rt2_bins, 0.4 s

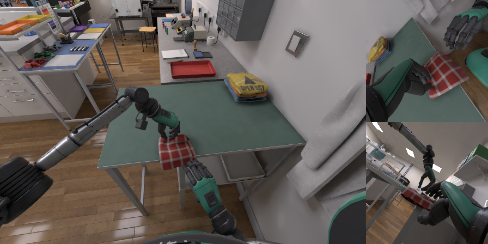R 313 -64 900, 81 31 -50, 47 18 86, 66, tips 15 7 124, 21 87 126, 4 87 125, -13 88 121, -28 89 109. L 460 -5 950, 1 12 -99, 1 99 12, 4, tips 15 -37 124, 21 -56 125, 4 -56 125, -13 -57 121, -28 -59 110. Base. Head -8 45. Camera 92 -11 1423, 68 -10 -72, -14 -99 0

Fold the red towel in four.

0 128 128 128 128 128 128 80 128 128 128 128 128 128 128 128 128 128 128 128 128 128 128 143 111 154 116 128 128 244 128 128 128 128 128 128 128 128 128 128 128 128 128 128 128 128 128 128 128 128
